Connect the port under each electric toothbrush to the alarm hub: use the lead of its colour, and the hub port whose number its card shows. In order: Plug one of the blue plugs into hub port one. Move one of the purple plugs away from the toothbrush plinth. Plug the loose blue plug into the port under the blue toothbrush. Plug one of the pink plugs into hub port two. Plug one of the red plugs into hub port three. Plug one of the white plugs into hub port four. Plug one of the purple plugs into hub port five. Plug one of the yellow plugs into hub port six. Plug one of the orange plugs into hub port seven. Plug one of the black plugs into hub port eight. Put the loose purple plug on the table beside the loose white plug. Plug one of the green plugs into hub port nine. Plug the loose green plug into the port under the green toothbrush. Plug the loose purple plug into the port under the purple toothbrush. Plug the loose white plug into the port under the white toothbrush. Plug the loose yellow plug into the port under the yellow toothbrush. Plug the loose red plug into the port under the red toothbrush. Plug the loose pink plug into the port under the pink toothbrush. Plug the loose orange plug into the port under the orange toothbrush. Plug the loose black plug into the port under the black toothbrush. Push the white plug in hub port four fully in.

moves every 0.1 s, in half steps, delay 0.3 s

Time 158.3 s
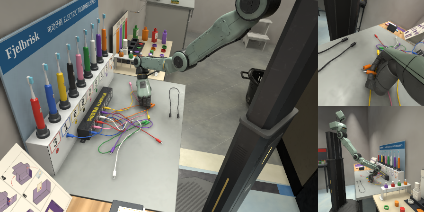C537 R508714527522598500500500400000t522541628i525568630m508552586r487549577e544622502

Rm500500496r500501497
Rm500500496r500501497
hold
R500496498m500501497r500501497
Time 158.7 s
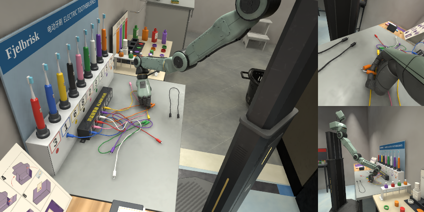C537 R508714527522598500500500400000t522541628i525567630m508552582r487548573e544622502

R498488499
R493474498502506500500t501508497i502492497m500501498r500501498
R488462495502518500500t501505498i501495498m500501499r500501498
R484456492502536500500t500505498r500501499
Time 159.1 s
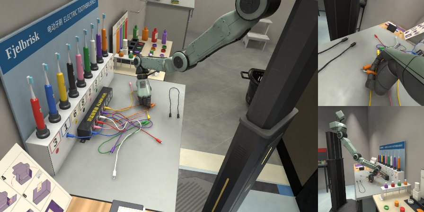C537 R508713527522598500500500400000t522541628i525567630m508553577r487550570e544622501

R478452493504552499500t500506498i500494497
R471452492506566499500t501507497i501493496
R469456489506574499500t501509496i501492496
R468464487503578497500t501510495i502491495
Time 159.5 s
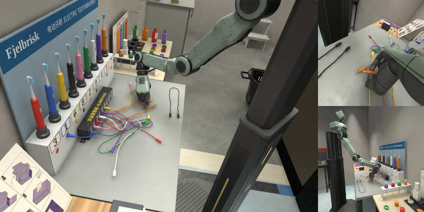C537 R505704525522598498480502402001t522541628i525568631m508554575r487551567e551628496

R467474490503582497500i502490495
R467484490505582497500t501511495
R467494490505582495500
R469498489503578495500
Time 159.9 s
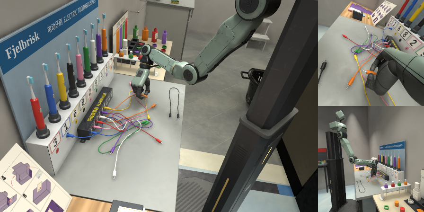C537 R499696523521597491437507423000t522541628i525567630m508554575r487551567e558633490

R469500489503576495500
R471500491501572496500
R473500490501568496500
R473500492501566496500
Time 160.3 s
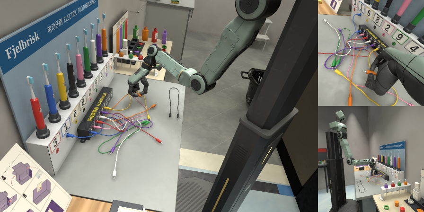C537 R491694520517597483404512473000t522541628i525567630m508554575r487551567e567638480

R473500492499564496500
R475502492499560496500
R477502491499558496500
R477500491499558496500
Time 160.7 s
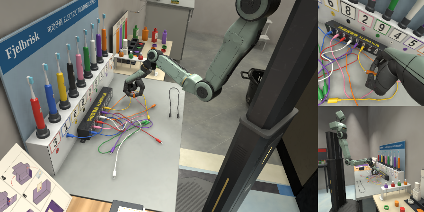C537 R484694518509596474407517531000t522541628i525567630m508554575r487551567e572641469

R477500491499558496500
R477502491497558497500
R477508491496558499500
R477512491496558499500
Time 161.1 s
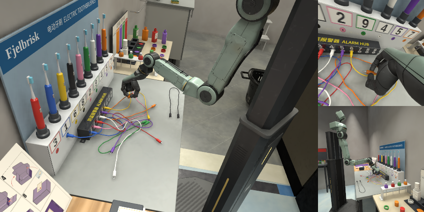C537 R479694516501596471427521565000t522541628i525567630m508554575r487551567e573641467

R479520489495556497500
R479526489495556497500
R479530491496554499500
R480530493498550499500
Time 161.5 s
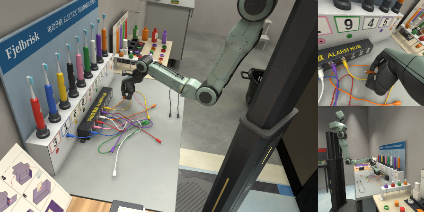C537 R474696514490595470462524589000t522541628i525567630m508554575r487551567e571641465

R484528492496546499500
R484522494496538501500
R490516494498528500500
R495508497500516500500
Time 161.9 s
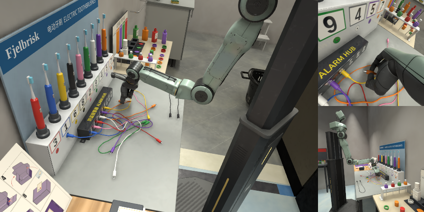C537 R469702512480594474502527596000t522542628i525567630m508554575r487551567e564640466

R498502499500506500500t501510496i501491496
Rt501506497i500494497
R500500500t501505498i500495498
hold
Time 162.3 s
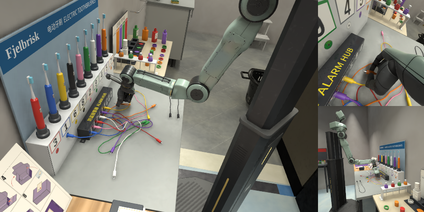C537 R466706511474594477523529593000t522541628i525567630m508554575r487551567e559639466

hold
hold
R487504499499510496500
R475508500499520494500
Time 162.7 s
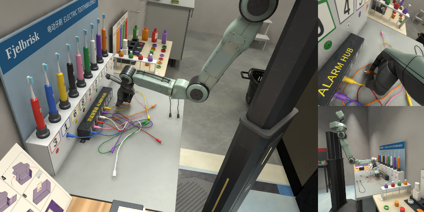C537 R466706511474594477523529593001t522541629i524568631m508554575r487551567e559638466

R471508499500522492500
R471508501500520492500t500506497i501494497
R476504502499512496500t500507497
R482502502i502493496
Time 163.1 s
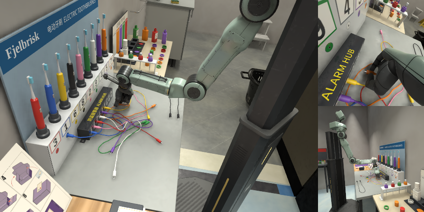C537 R463707511474594479531529591001t523541629i524568631m508554575r487551567e554637467

R484500502t501508497
R486500501t501505498i501495498
R486498501
R488500503
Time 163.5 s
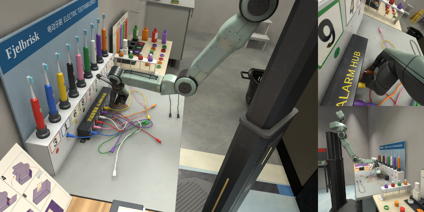C537 R458708511475595481540528587001t522541629i525567631m508554575r487551567e545633469

R492500502501502504500
R494498501502504510500i501494497
Rt502507497i501493496
Ri501492496
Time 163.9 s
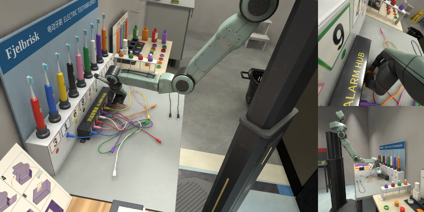C537 R455708511476595481540528587001t522541629i525568631m508554575r487551567e542631470

Rt502509496i501492495
Rt502510496i502491495
R496500501t503513494i503488493m500500501
R492500502501504504500t504521488i504481487m500500502r500500501
